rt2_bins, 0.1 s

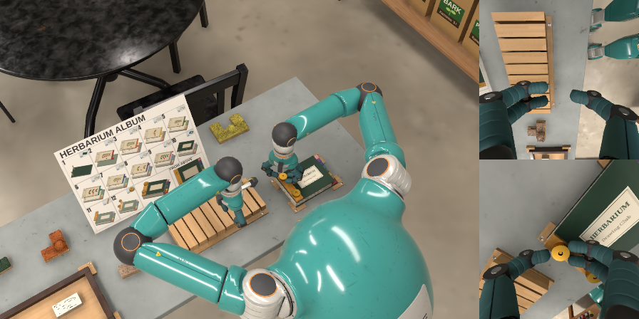R 377 -167 45, -1 0 -100, -86 -51 1, 24, tips 0 -21 129, 12 20 131, -12 20 131. L 346 73 154, -1 0 -100, -97 26 1, 30, tips 0 24 130, 12 -23 130, -12 -23 131. Base. Camera -264 577 1620, 42 -37 -83, -69 -72 -3

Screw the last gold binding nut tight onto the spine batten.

0 127 128 128 129 129 170 206 128 128 128 128 128 128 128 128 128 128 128 128 128 128 128 195 128 128 128 128 128 128 128 128 128 128 128 128
